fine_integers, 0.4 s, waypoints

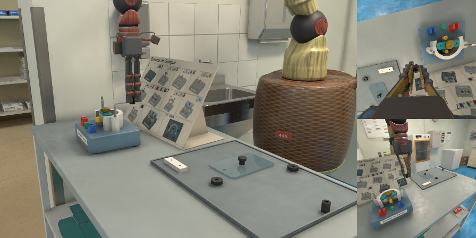R 619 -338 186, 0 0 -100, -50 -87 0, 15. Camera 1337 393 401, -76 -58 -28, -61 79 0
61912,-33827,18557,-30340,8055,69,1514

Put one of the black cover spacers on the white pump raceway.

62801,-41238,19048,-30257,8763,77,709
